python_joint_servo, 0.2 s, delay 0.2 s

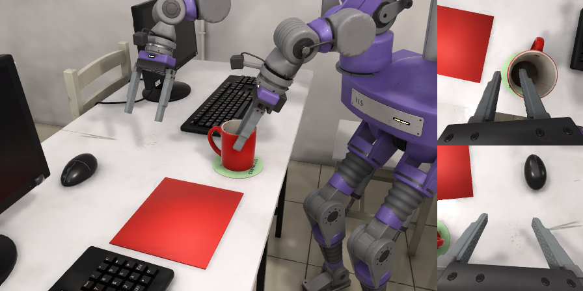R joints 7 34 121 21 59 136, 618 -183 108, 42 25 -87, 51 -86 0, 80. L joints -15 23 137 7 58 161, 470 2 84, 35 -24 -90, -52 -86 3, 32. Torso joints 276. Camera 866 646 487, -41 -77 -48, -88 47 0
right.servo_j([0.116, 0.601, 2.110, 0.369, 1.038, 2.368])
right.gripper.move(0.080)
left.servo_j([-0.265, 0.397, 2.390, 0.125, 1.016, 2.814])
left.gripper.move(0.032)
torso.move(0.276)

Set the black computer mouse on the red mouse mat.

right.servo_j([0.108, 0.704, 2.012, 0.364, 1.035, 2.377])
left.servo_j([-0.188, 0.187, 2.255, 0.172, 1.027, 2.725])
